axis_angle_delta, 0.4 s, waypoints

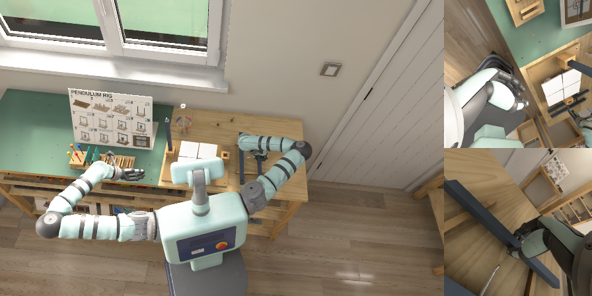R 406 -410 27, 0 -1 -100, -28 -96 1, 17, tips 13 25 105, 20 54 105, 5 54 105. L 381 201 178, 3 -99 -13, 3 -13 99, 15, tips 12 -25 104, 20 -53 105, 5 -53 105. Base. Camera -348 122 1486, 50 -20 -84, -27 -96 7

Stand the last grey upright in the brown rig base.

right position: 0.0 0.0 0.0; gripper: 0.0; thumb: 0.1 0.8 -0.3; index: -0.1 -0.4 -0.2; middle: 0.0 -0.3 -0.1
left position: 0.0 0.0 0.0; gripper: 1.5; thumb: 0.0 0.0 0.0; middle: 0.0 -0.1 0.0
base: 0.0 0.0 0.0
